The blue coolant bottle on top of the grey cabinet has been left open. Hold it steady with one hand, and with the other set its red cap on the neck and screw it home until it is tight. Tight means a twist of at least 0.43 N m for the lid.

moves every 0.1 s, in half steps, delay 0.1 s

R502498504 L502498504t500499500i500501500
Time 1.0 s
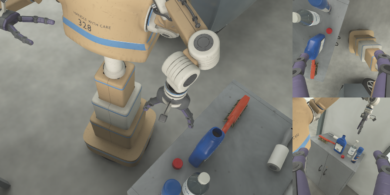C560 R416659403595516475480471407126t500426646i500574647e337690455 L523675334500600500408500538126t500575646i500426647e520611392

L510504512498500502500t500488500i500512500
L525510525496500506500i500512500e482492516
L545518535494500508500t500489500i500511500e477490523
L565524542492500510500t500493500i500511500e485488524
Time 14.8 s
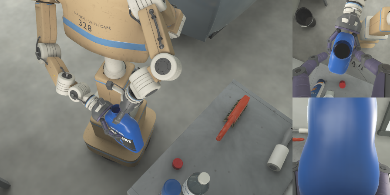C560 R488728346579517441440500420059t500457646i500533646e400721433 L484695348467594512532499595055t500536646i500465647e504614394

hold
hold
hold
hold
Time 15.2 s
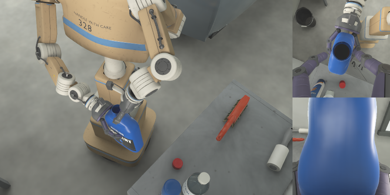C560 R488728346579517441440500420059t500457646i500533646e399721433 L484695348467594512532499595055t500536646i500465647e504614394

hold
L502474506500494500500t500508500i500492500
L506454506502486500500t500514500i500486500
L520460511506466498500i500487500
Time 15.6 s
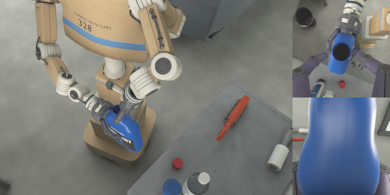C560 R487728345579517441440500420059t500457646i500533646e399721433 L485692348466593511529499596063t500540646i500461647e506612396

L532480517510446498500e517478524
R498494504 L536504519512436498500e507484524
L538524517512434500500e498492516
R496496502500500502500 L540536517514434500500e494500506
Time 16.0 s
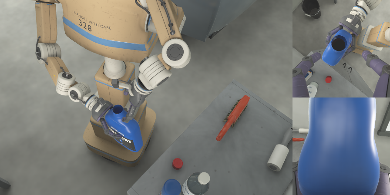C560 R488729346579517441440500420059t500457646i500533646e399721433 L491690351464593505490491599082t500550646i500451647e507609402

R494496500500500506500 L540542517514434500500e496502500
R494498498502500508500 L540548517514436500500e488512488
R492496498502500510500 L542550517516436500500e485518476
R492496498502500512500 L544552515516434502500e493518470
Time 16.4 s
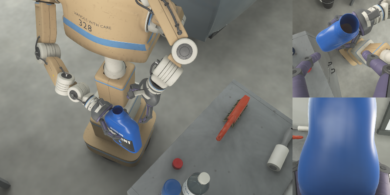C560 R487729345578521441440498420059t500457646i500533646e399720431 L500700353462592496445480581083t500550646i500451647e505610400

R492498496504502512500 L544554513516434502500e507518466
R492498496504502514500 L544558513518436502500e515518460
R490498496504500516500 L544558513518438502500
R488498496504500516500 L546558509518436502500
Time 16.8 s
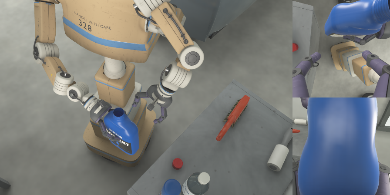C560 R486730343575529441440494420059t500457646i500533646e399717429 L509711355463592491417471548083t500550646i500451647e507613395

R488498496504502516500 L546560507518436502500
R488496496502502516500 L546560503518436502500
R488494496502500516500 L548560501520436503500
R490494496504500516500 L546558497518436500500
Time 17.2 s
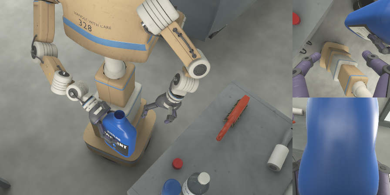C560 R483732341570541441441488420059t500457646i500533646e399712425 L520727355466593487406465493083t500550646i500451647e514621381

R492494498504502516500 L546560491518436498500e529544455
R492492498502500512500 L546560483520436497500
R490494500502500512500e502470482 L549560477520436495500
R492494500502500510500e500470484 L547560467518438492500
